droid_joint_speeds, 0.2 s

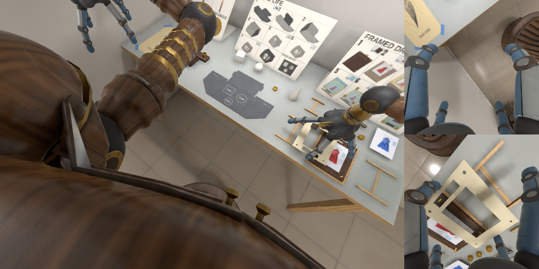R joints 58 94 -112 115 83 -68 69, 594 -297 49, 1 0 -100, 98 -18 1, 187, tips 0 -103 179, 137 0 165, 0 103 179, -137 0 165. L joints -2 81 66 105 -87 -115 -11, 501 639 318, 0 0 -100, 0 -100 0, 195, tips 0 110 179, 110 0 179, 0 -110 179, -110 0 179. Torso joints 303. Base. Camera 92 27 725, 38 20 -90, 45 -89 0

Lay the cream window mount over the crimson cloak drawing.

[0.42, 0.07, -0.06, 0.04, 0.02, 0.09, -0.34, 0.12, 0.000, 0.000, 0.000, 0.000, 0.000, 0.000, 0.000, 0.000, 0.000, 0.000, 0.000, 0.000, 0.00, 0.00, 0.00, 0.00, 0.00, 0.00, 0.00, 0.00, 0.000, 0.000, 0.000, 0.000, 0.000, 0.000, 0.000, 0.000, 0.000, 0.000, 0.000, 0.000, -0.001, 0.000, 0.000, 0.00]
